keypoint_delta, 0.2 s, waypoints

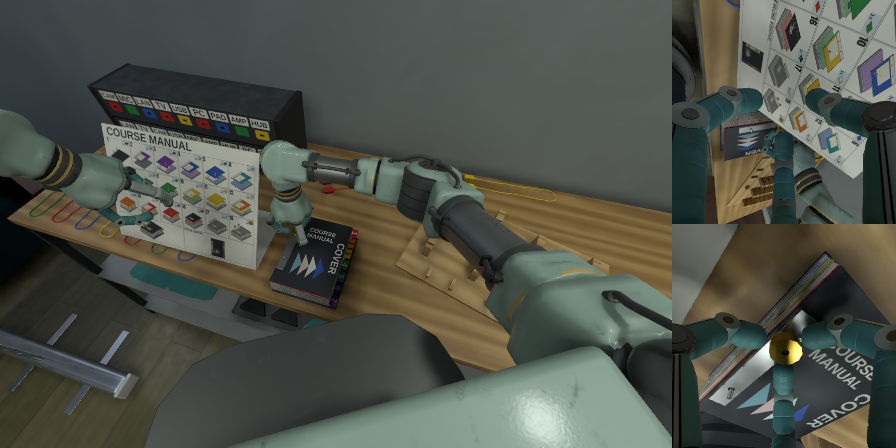R -102 591 427, 1 100 0, 100 -1 -9, 31, tips 0 -23 133, 20 12 132, -20 12 132. L -364 414 373, 26 89 37, -46 -23 86, 40, tips 0 28 147, 24 -14 146, -24 -14 146. Base. Head -13 52. Camera 649, 0 79 61, 100 0 0

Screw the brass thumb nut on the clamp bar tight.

R501500501502499500493500501t500504500i497498500m503498500 L500500500498499504502501496i500500501m500500501 B500500500
